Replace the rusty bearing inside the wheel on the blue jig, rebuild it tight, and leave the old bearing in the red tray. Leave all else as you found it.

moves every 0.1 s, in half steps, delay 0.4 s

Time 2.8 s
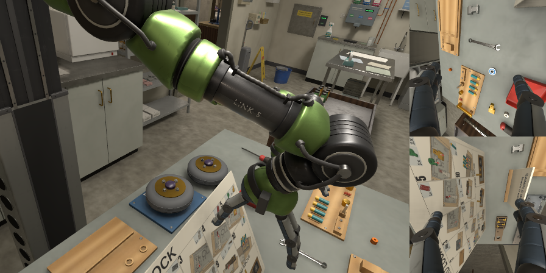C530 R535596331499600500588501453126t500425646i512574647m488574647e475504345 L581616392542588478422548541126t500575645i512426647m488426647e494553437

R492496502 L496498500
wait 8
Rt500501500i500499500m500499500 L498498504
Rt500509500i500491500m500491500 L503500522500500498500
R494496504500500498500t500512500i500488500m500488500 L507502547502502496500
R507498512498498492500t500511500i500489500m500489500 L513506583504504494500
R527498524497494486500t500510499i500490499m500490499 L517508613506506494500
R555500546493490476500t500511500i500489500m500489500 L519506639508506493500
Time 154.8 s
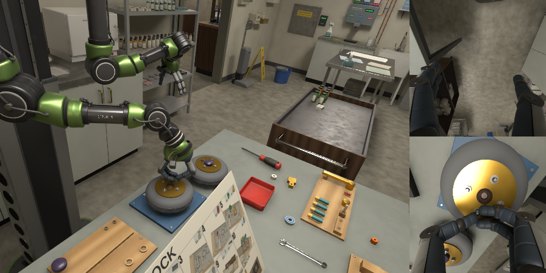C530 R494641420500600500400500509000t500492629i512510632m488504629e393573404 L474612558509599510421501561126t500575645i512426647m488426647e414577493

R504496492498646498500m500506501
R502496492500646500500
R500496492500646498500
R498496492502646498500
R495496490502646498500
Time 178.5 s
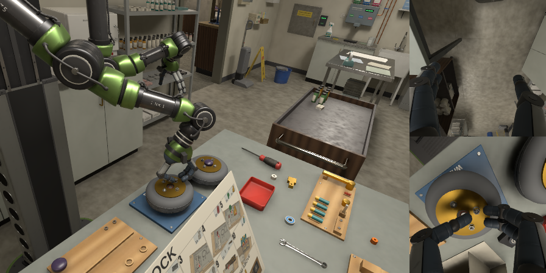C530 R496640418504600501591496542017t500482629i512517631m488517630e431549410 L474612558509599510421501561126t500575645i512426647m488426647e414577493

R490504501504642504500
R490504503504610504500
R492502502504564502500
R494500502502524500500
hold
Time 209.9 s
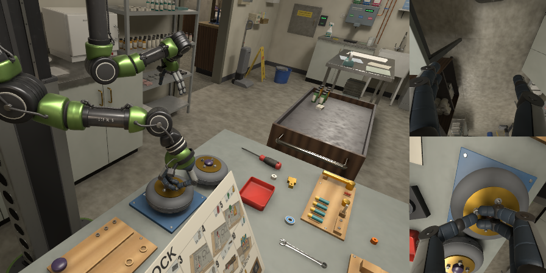C530 R496641410499600499401499513000t500491628i512509631m488504628e394573402 L474612558509599510421501561126t500575645i512426647m488426647e414577493

R498498500502514500500t500501500i500498499
R498496500502548500500t500499500i500501500m500501500
R500494498500584500500t500497500i500503500m500503500
R504492498500616500500t500496500i500504500m500504500
R506490496498634498500t500495500i500506500m500506500
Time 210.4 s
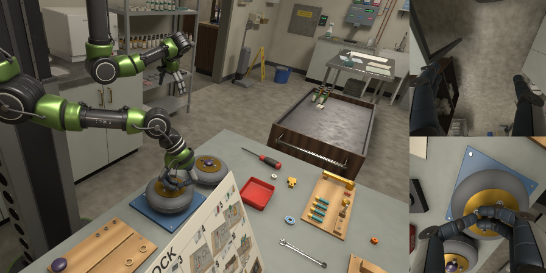C530 R496641410500600499400500508000t500491628i512509631m488504628e394573401 L474612558509599510421501561126t500575645i512426647m488426647e414577493

R506490496498642498500t500493500i500506499m500509501
R506492494498646498500t500495501m500508502
R504494494500648498500m500506502
R502496492500648498500i500501500
R499496490500648498500
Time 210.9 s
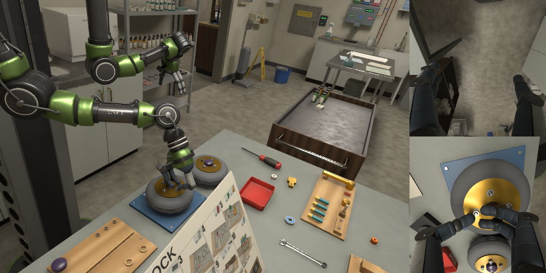C530 R497640410499600501429499571007t500486629i512514631m488509628e400570404 L474612558509599510421501561126t500575645i512426647m488426647e414577493

R497496490502648498500m500501500
R495496490502648498500
R493496492504648498500
R491496491504648498500
R490498493506648498500
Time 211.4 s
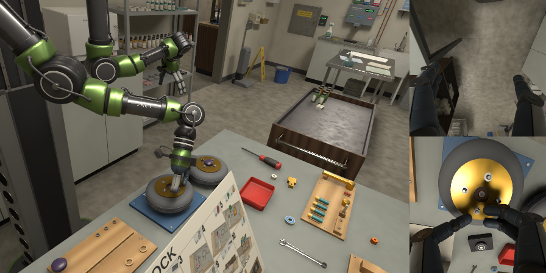C530 R498640409502600501530499595017t500482629i512517630m488516630e419559409 L474612558509599510421501561126t500575645i512426647m488426647e414577493

R490498495506648500500
R488498497506648502500
R488498497506646502500
R488498499506646504500
R490498501506648504500
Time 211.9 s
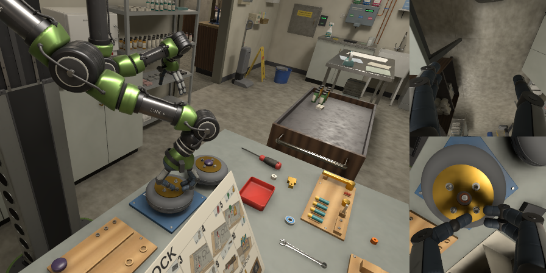C530 R497640408505600500598495517017t500482629i512517630m488516630e432549404 L474612558509599510421501561126t500575645i512426647m488426647e414577493

R490498505506648504500
R490500505504648502500
R492500507504648502500
R494504508502648500500
R496508508502646500500
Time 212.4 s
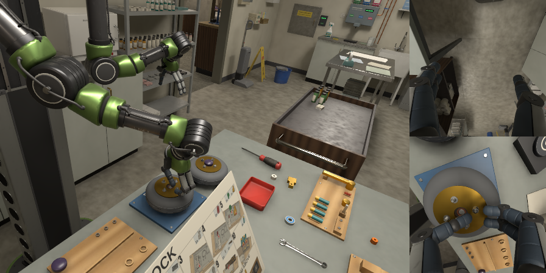C530 R496640407502600499561498420017t500482629i512517630m488516630e424557396 L474612558509599510421501561126t500575645i512426647m488426647e414577493

R498508508502616498500
R500504504502570498500
R500500502
hold
hold
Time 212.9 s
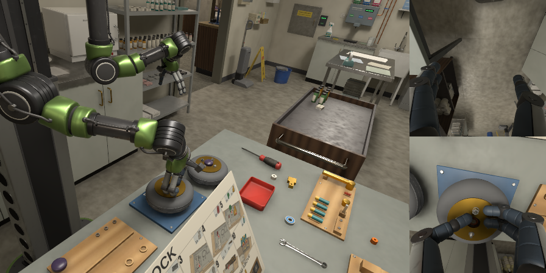C530 R495641409499600499458499409017t500482629i512517630m488516630e404569396 L474612558509599510421501561126t500575645i512426647m488426647e414577493

hold
Rt500505500i500495500m500496500
hold
Rt500505500m500496500
Rt500505500i500495500m500495500
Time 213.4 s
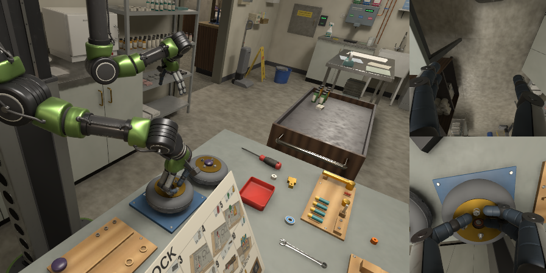C530 R495641410500600500440500420017t500482629i512517630m488516630e399571397 L474612558509599510421501561126t500575645i512426647m488426647e414577493

Rt500505500i500495500
Rt500505500i500495500m500495500
Rt500499500i500495500m500495500
Ri500500499
Rt500501499i500499499m500501500
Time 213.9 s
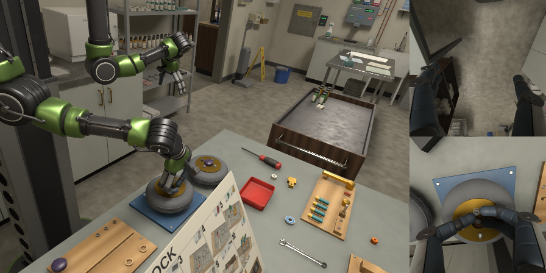C530 R495641410500600500440500420005t500489630i512511630m488511630e399571397 L474612558509599510421501561126t500575645i512426647m488426647e414577493

Rt500505498i500498498m500500499
R498500498500490500500i500497499
R496500496500448500500t500504498m500499499
R497502492498400500500t500504498i500496498m500499499
R497502492500366498500m500498499
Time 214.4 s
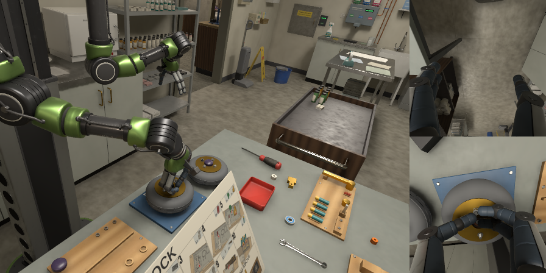C530 R495641410500600500440500420001t500490629i512509630m488507630e399571397 L474612558509599510421501561126t500575645i512426647m488426647e414577493

R498502492500354498500t500505497i500495497
R500500492500352496500i500494497
R500500492498350496500
R500500494498350496500
R502500496496350496500
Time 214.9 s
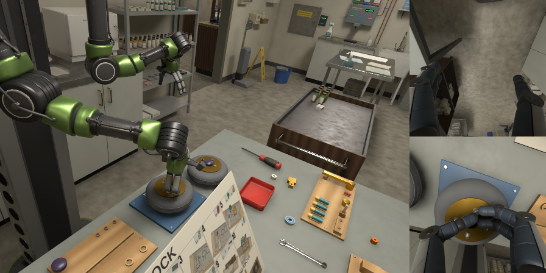C530 R495641409501600499493499400000t500492629i512510631m488506629e407568396 L474612558509599510421501561126t500575645i512426647m488426647e414577493

R502500498494350498500
R502500500492350498500
R502500500490350499500
R502500502490350501500
R502500502490350503500
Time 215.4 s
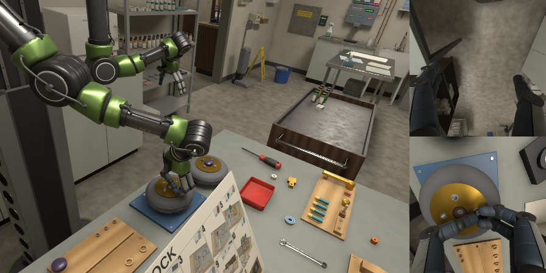C530 R496641407506600501585495448000t500492628i512510631m488505629e425555397 L474612558509599510421501561126t500575645i512426647m488426647e414577493

R502500504490350503500
R500500506492350505500
R498500506492350505500
R496500506494350504500
R496500506496350504500
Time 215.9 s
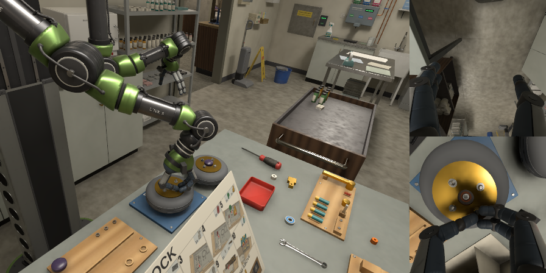C530 R498641408505600502585495552000t500492628i512510631m488505629e432549405 L474612558509599510421501561126t500575645i512426647m488426647e414577493

R494500506496350502500
R492500505496350500500
R490500503498350498500
R490500501500352496500
R490500499500360496500t500505498i500493496
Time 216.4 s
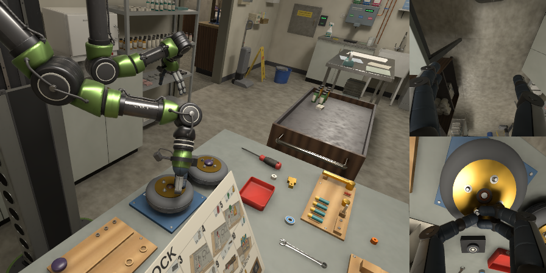C530 R498641409499600502492498600000t500492628i512510631m488505629e417561409 L474612558509599510421501561126t500575645i512426647m488426647e414577493

R490500499500370496500
R494500498500402496500
R496500498500442496500
hold
hold
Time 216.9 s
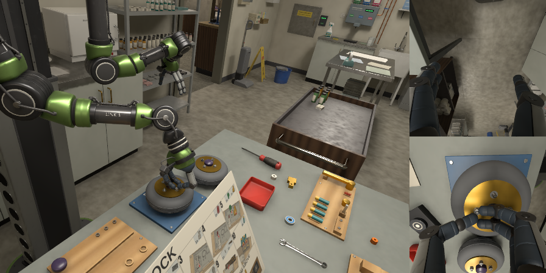C530 R496641410498600500409498541000t500492628i512510631m488505629e398571404 L474612558509599510421501561126t500575645i512426647m488426647e414577493

hold
hold
R496500498500504500500t500503499i500494497
R498498498500514500500t500501500i500498499
R498496500500548500500t500499500i500501500m500501500
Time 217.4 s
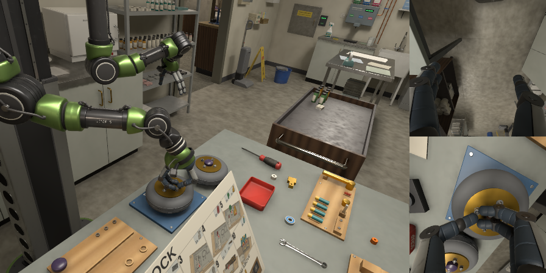C530 R496641410500600499400500508000t500492629i512510631m488505629e394573401 L474612558509599510421501561126t500575645i512426647m488426647e414577493

R500494500500584500500t500497500i500503500m500503500
R502494498500614500500t500496500i500504500m500504500
R506492496500634498500t500495500i500505500m500506500
R506492496500644498500t500492500i500505500m500509501
R506492494498648498500
R504496492498648498500m500506502
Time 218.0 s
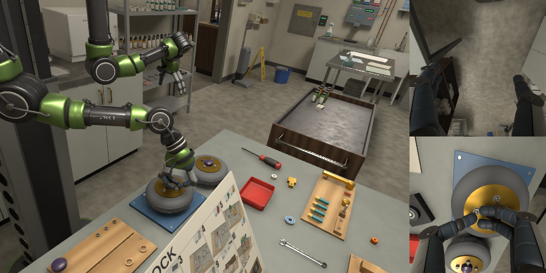C530 R496641410499600500408499538002t500490629i512511631m488507629e395572402 L474612558509599510421501561126t500575645i512426647m488426647e414577493

R503496490500648498500t500499500
R500496492502650498500
R497496490502650498500
R495496492502648498500
R493496492504648498500
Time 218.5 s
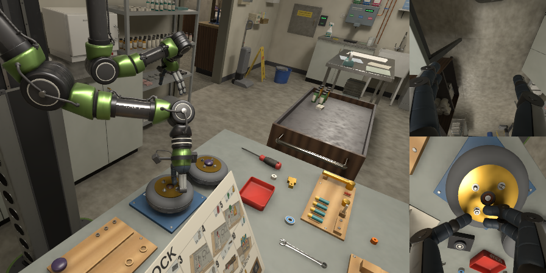C530 R498640409500600501487499599017t500482629i512517631m488516630e411565408 L474612558509599510421501561126t500575645i512426647m488426647e414577493

R491496491504648498500
R488496493506650498500
R488498495506648500500
R488498497508648502500
R490498497508648502500
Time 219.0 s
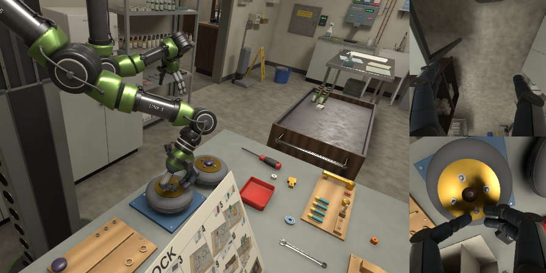C530 R498640408504600501583496556018t500482629i512517631m488517631e429551407 L474612558509599510421501561126t500575645i512426647m488426647e414577493

R488498499506648504500
R490498501506648504500
R490498505504648504500
R492498507504650504500
R492500507504650502500
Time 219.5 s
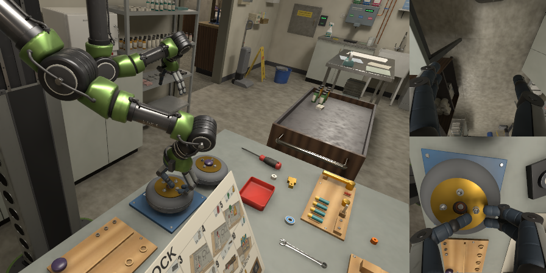C530 R496640407504600500587496452018t500482629i512517631m488517631e429552399 L474612558509599510421501561126t500575645i512426647m488426647e414577493

R494504508504650500500
R496508508502648500500
R498506508502618498500
R500502504500570498500
hold
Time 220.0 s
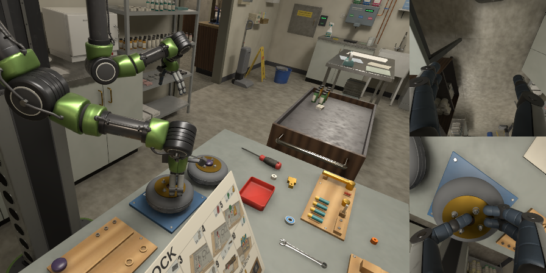C530 R495640408500600499496499400018t500482629i512517631m488517631e411565395 L474612558509599510421501561126t500575645i512426647m488426647e414577493

R498500500
hold
hold
Rt500504501i500494500m500495500
hold
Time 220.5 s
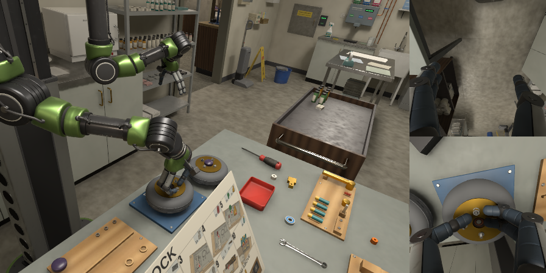C530 R495641410500600500437500422018t500482629i512517631m488517631e399571397 L474612558509599510421501561126t500575645i512426647m488426647e414577493

Rt500505500m500495500
Rt500505500i500494500m500495500
Rt500505500i500494500m500495500
Rt500505500i500494500m500495500
Rt500500499i500499499m500495500
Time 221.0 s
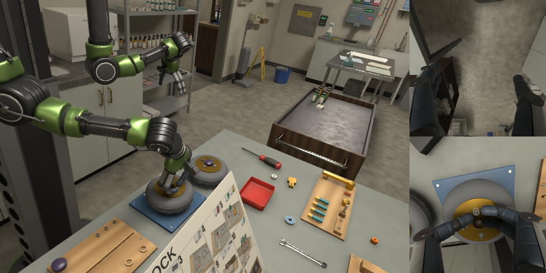C530 R495641410500600499438500422010t500485630i512512631m488513631e398571397 L474612558509599510421501561126t500575645i512426647m488426647e414577493

Rt500501499i500498498m500499499
Rt500503498i500496497m500499499
hold
R498500498500490500500m500499499
R496500496500446500500t500504498i500495498
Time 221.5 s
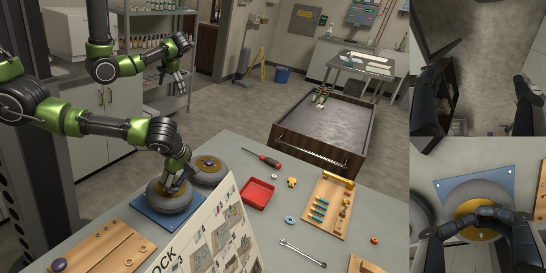C530 R495641410500600499438500422001t500489629i512508631m488506631e398571397 L474612558509599510421501561126t500575645i512426647m488426647e414577493

R496500494500400500500
R497500492500366500500t500505497i500494497m500499499
R498500492502354498500m500498499
R500500492500350498500
R500500494500350498500
R500500496498350496500
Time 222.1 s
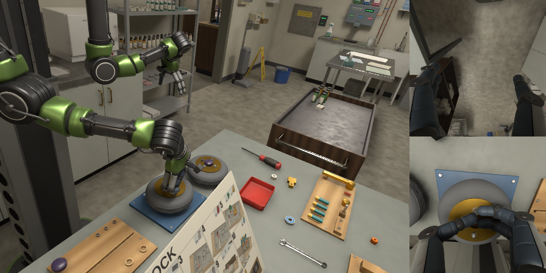C530 R495641409500600499469499405000t500491629i512508631m488506629e402570396 L474612558509599510421501561126t500575645i512426647m488426647e414577493

R500500496496350496500
R500500496494350498500
R502500498492350498500
R502500500492350500500
R502500502492350502500
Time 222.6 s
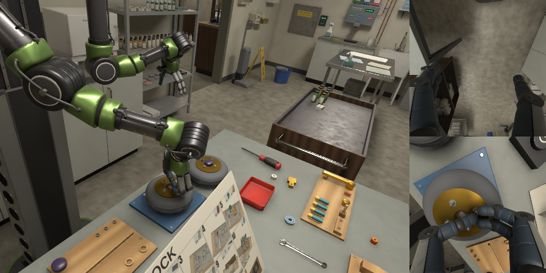C530 R496641407504600501570497429000t500491628i512509631m488504628e422558396 L474612558509599510421501561126t500575645i512426647m488426647e414577493

R502500504490350501500
R502500504490350501500
R500500504492350503500
R498500504494350504500
R498500506494348504500i500493496
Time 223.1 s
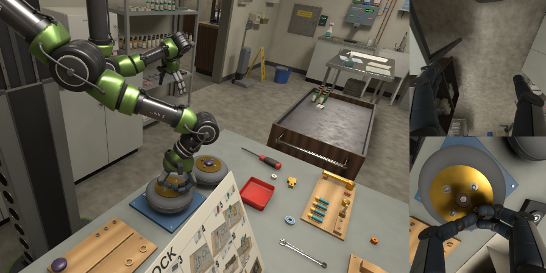C530 R497641408505600502595495531000t500491628i512509631m488504628e433548403 L474612558509599510421501561126t500575645i512426647m488426647e414577493

R496500506496348502500
R496500506496348500500
R494500504498350498500
R492500503498350496500
R490500503500352496500
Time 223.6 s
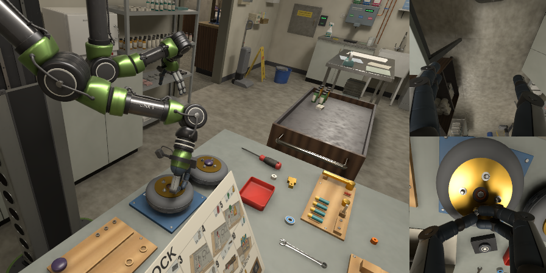C530 R498641409500600502515499599000t500491628i512509631m488504628e421558409 L474612558509599510421501561126t500575645i512426647m488426647e414577493

R492500502500360496500
R492500500500370496500
R496498498500400494500
R498498498502442494500
hold
